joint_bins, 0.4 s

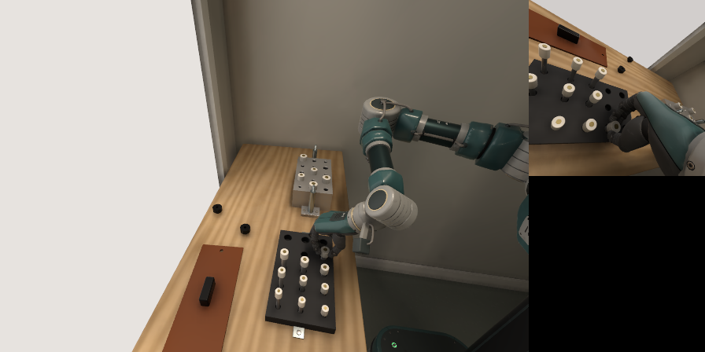R joints 93 29 -101 117 -125 97 -64, 498 -33 904, 0 -1 -100, 89 -45 0, 14, tips 15 31 124, 24 59 126, 7 62 125, -9 40 59, -21 40 54. Torso joints 639. Base. Camera 583 391 1439, 13 -80 -59, -99 -15 -1

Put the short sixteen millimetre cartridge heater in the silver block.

141 132 139 131 145 137 123 1 128 128 128 128 128 128 128 128 128 127 129 127 128 129 127 128 128 128 128
